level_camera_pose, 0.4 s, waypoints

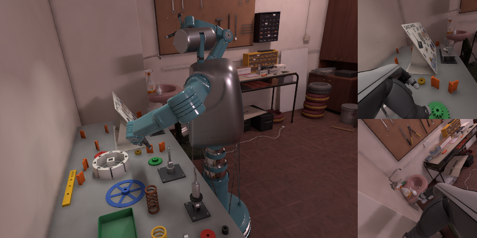R -63 59 1636, -89 36 28, 41 38 83, 96, tips 15 -12 123, 21 106 124, 4 106 125. L -200 503 918, 35 83 42, 77 0 -64, 29, tips 15 -16 124, 15 -78 126, 6 -43 74. Base. Camera 624, -3 38 93, 100 7 0
R484515659411536528541538583096t500500500i500500500m500500500 L450626480535583542577500436029t500500500i500500500m500500500 B500500500

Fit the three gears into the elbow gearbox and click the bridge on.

L451631478536584541576500435029t500501500
